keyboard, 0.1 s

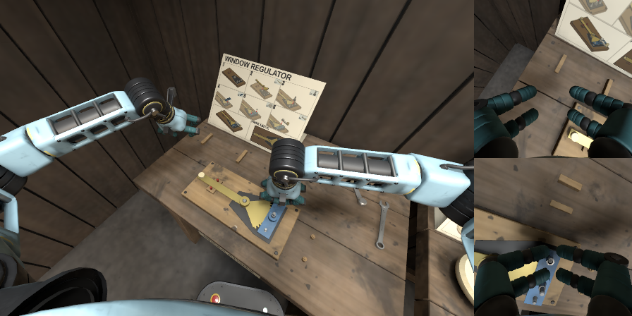R 135 498 254, 16 98 14, 97 -13 -22, 7, tips 19 -12 108, 19 12 109, -19 11 109, -19 -12 109. L -179 424 468, 12 87 48, 99 -8 -11, 40, tips 19 28 112, 19 -28 112, -19 -28 112, -19 28 112. Base. Camera 1370, 0 77 63, 100 0 0

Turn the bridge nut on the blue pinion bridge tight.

R> a3 f2 w1 k2 q7 j1 L> x1
